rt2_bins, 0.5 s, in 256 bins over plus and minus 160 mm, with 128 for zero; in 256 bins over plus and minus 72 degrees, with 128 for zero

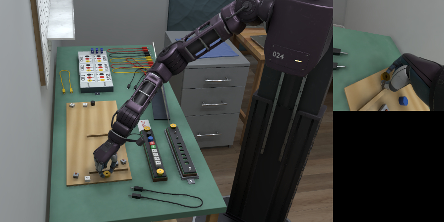R 506 -401 26, 0 0 -100, 97 -24 0, 11, tips 12 22 104, 13 54 105, 5 37 60, -8 34 53, -18 33 48. Base. Camera 1223 226 896, -73 -42 -54, -54 84 7

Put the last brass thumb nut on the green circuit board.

0 110 152 169 128 128 180 255 128 127 129 128 129 129 128 128 125 128 128 126 128 128 126 128 128 128
